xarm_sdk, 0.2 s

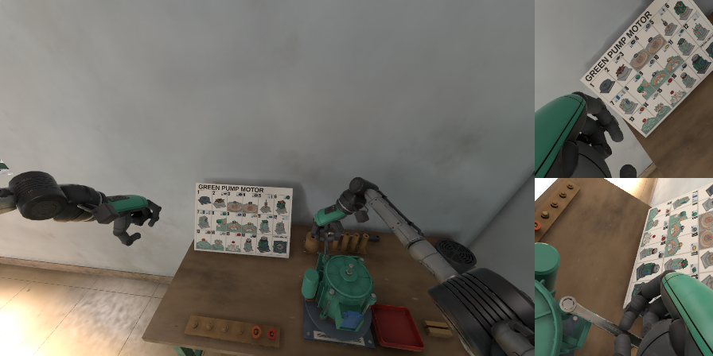R 544 -138 213, -14 -13 -98, 12 98 -15, 0, tips 17 35 107, 19 55 109, 6 45 63, -10 43 56, -22 42 51. L 388 349 371, 0 0 -100, -98 21 0, 15, tips 17 -26 106, 18 -68 108, 6 -44 74, -10 -40 66, -21 -39 59. Base. Camera 90 9 755, 83 9 -55, 11 -99 0
right.set_servo_cartesian([543.9, -137.5, 212.8, -171.4, -6.7, 171.8])
right.set_gripper_position(0)
right.move_thumb(16.9, 34.8, 106.8)
right.move_index(19.0, 54.6, 108.8)
right.move_middle(6.3, 44.8, 62.5)
right.move_ring(-9.8, 42.8, 56.4)
right.move_little(-22.2, 41.5, 51.0)
left.set_servo_cartesian([388.0, 349.1, 370.9, -179.8, -0.1, -102.4])
left.set_gripper_position(130)
left.move_thumb(17.3, -26.0, 106.3)
left.move_index(17.6, -67.9, 108.0)
left.move_middle(6.4, -43.5, 73.9)
left.move_ring(-9.7, -40.4, 66.3)
left.move_little(-20.9, -39.5, 59.3)
base.move(0.0, 0.0, 0.0)

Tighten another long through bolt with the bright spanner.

right.set_servo_cartesian([544.3, -130.6, 213.5, -171.2, -7.7, 177.8])
right.set_gripper_position(1)
right.move_thumb(17.6, 41.3, 103.3)
right.move_index(19.7, 48.8, 105.8)
right.move_middle(6.3, 44.9, 62.5)
right.move_ring(-9.8, 42.9, 56.3)
right.move_little(-21.6, 41.7, 51.7)
left.set_servo_cartesian([388.0, 349.5, 370.7, -179.8, -0.2, -102.4])
left.set_gripper_position(131)
left.move_thumb(17.3, -25.6, 107.1)
left.move_middle(6.1, -43.5, 73.8)
left.move_ring(-9.7, -40.3, 65.9)
left.move_little(-20.6, -39.5, 59.5)
base.move(-0.1, 0.2, 0.0)
